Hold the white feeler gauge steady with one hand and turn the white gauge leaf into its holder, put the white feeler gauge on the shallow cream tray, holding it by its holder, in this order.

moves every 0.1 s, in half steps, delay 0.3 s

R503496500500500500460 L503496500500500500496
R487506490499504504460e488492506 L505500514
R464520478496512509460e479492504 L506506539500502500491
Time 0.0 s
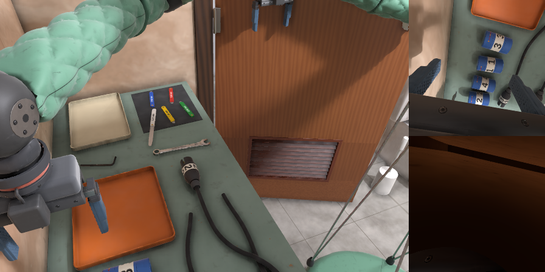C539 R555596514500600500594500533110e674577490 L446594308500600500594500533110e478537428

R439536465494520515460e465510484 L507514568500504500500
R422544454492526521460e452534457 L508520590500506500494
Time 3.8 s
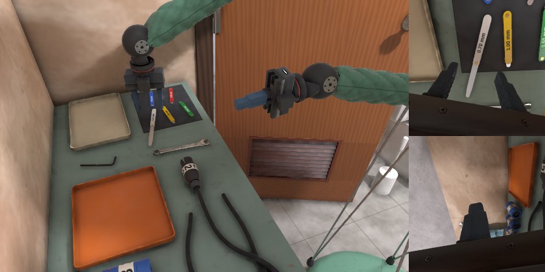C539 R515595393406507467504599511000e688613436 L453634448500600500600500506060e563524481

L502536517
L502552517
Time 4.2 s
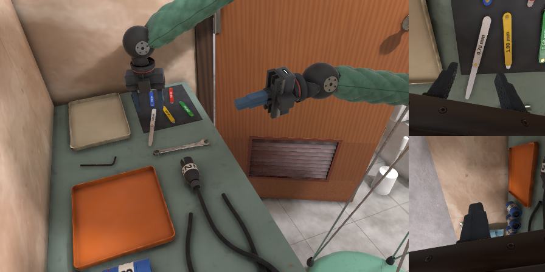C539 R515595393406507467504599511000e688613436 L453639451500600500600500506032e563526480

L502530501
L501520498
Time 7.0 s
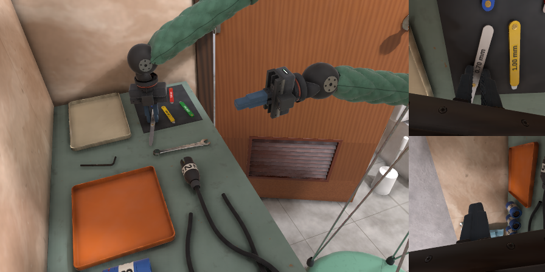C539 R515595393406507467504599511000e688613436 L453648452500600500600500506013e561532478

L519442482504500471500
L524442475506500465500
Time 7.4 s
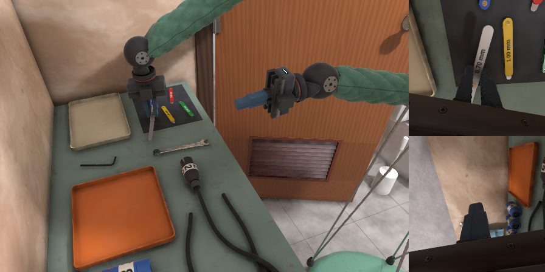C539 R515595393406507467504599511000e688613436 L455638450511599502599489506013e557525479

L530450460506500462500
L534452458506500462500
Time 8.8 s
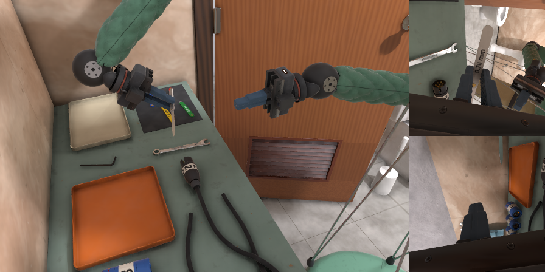C539 R513595392406507467504599511000e686614435 L477610419586549514550413498013e511505468

R454500468e444498488 L529470447506500465500e436500455
R453498470e442494484 L527474453505500469500e455514464
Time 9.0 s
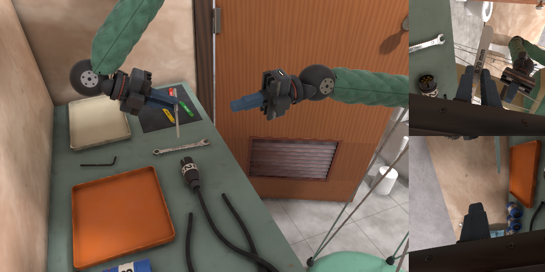C539 R510595390406507467504599511000e682615432 L479608415590540515541409497013e502501463

R453502470e442496481 L525478459504500471500e456512462
R458500476e446496485 L519482467504500478500e456500462
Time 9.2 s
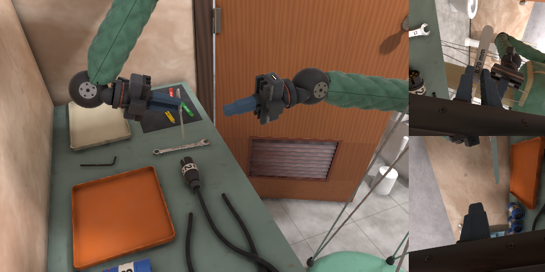C539 R504596386406507467504599511000e677615430 L483605409595525516526404494013e496500458

R460500477e450494487 L514486475502500484500e461496466
R464498481e454494491 L508490486e477500480
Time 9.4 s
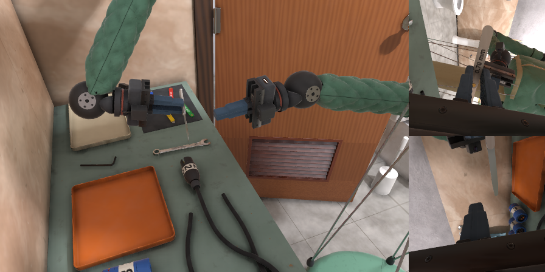C539 R500596384406507467504599511000e672615427 L485604405597517517518402493013e491501455

R471500486e461492496 Le492504491
R480498490e468494499 L504496498
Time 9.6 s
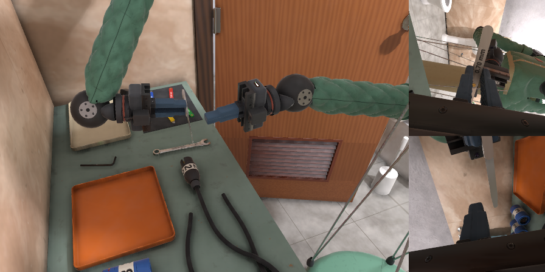C539 R496596381406507467503599511000e668615425 L486602402598509517511401491013e487500451

R486498492e473494503
R492496494e479494504
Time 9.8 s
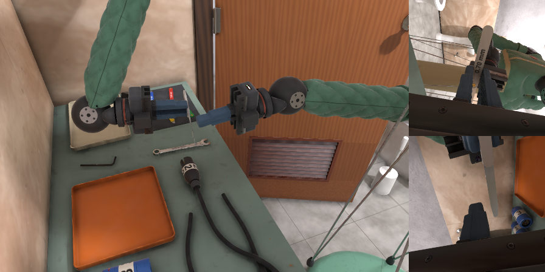C539 R492597380406507467503599511000e664614424 L487601401598507517509401491013e486499451

R498496496e485494506
Re490496507
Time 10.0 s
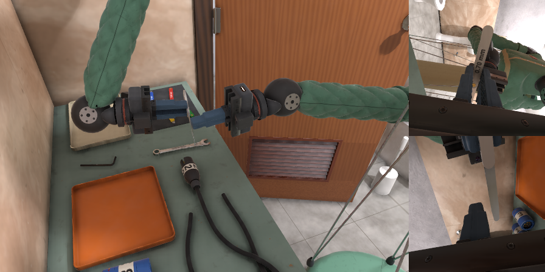C539 R489597379406507467504599511000e663614423 L487601401598507517509401492013e487499451

hold
hold
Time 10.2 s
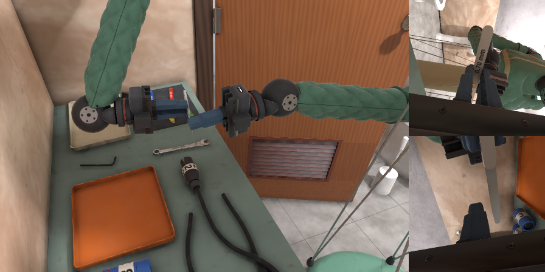C539 R488597378406507467504599511000e662614423 L487601401598507517509401492013e487499451

hold
hold
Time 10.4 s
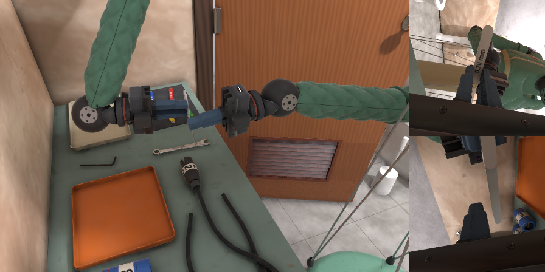C539 R488597378406507467504599511000e662614423 L487601401598507517509401492013e487499451

R504496498 L506498499
hold
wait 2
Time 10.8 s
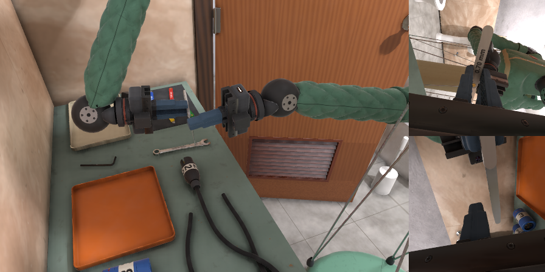C539 R488597378406507467504599511000e662614423 L487601401598507517509401492013e487499451

R502514497
R501532496
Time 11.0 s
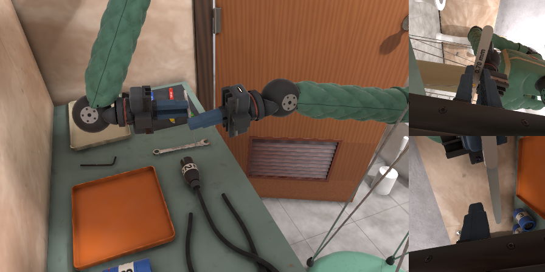C539 R489597378406507467504599511000e662614422 L487602401598507517509401492013e487499451

R498550499
R496558505
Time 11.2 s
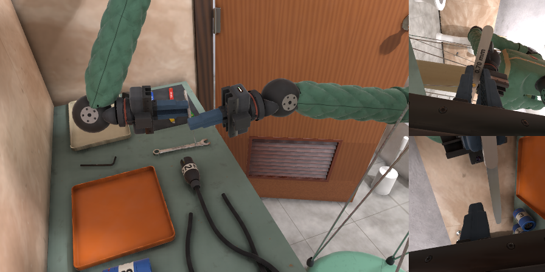C539 R489597378406507467504599511000e662614423 L487602401598507517509401492013e487499451

R496564519
R493560532
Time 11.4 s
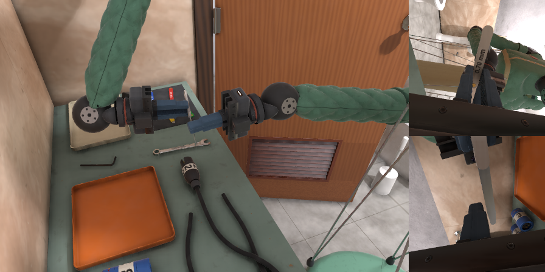C539 R488601378406507467504599511000e662614424 L487602401598507517509401492013e487499451

R491550546
R490538557
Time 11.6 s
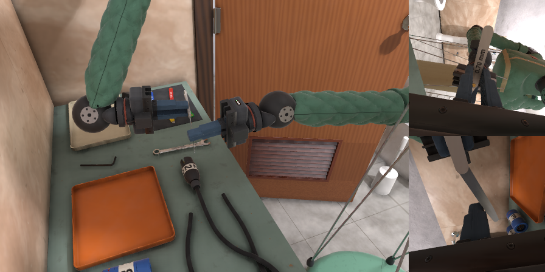C539 R488608379406507467504599511000e662613428 L487602401598507517509401491013e487499451

R491522566
R491508568
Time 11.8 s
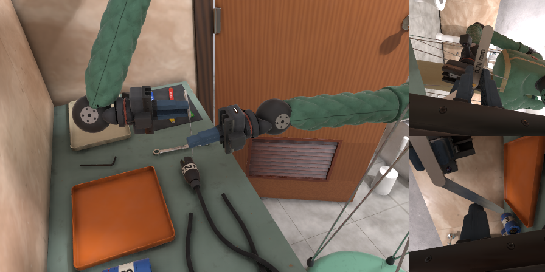C539 R486614383406507467503599511000e660610434 L487602401598507517509401491013e487499451

R493492567
R492476564
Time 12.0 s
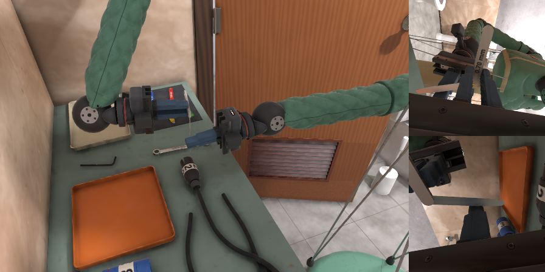C539 R485618389406507467503599511000e658606443 L487602401598507517509401491013e487499451

R495464556
R498454546
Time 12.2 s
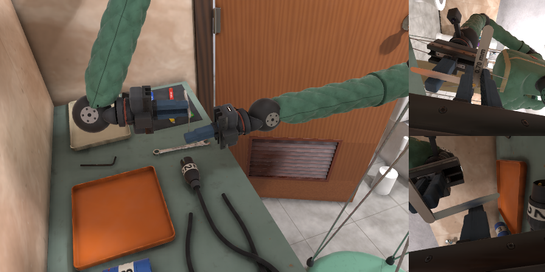C539 R484619399406507467503599511000e657602451 L487602401598507517509401492013e487499451

R501454533
R502456521
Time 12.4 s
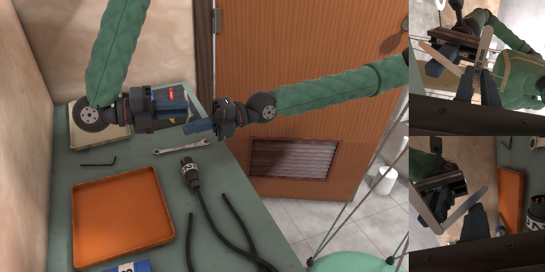C539 R483617404406507467504599511000e656599457 L487602401598507517509401492013e487499451

R502466511
R504474505
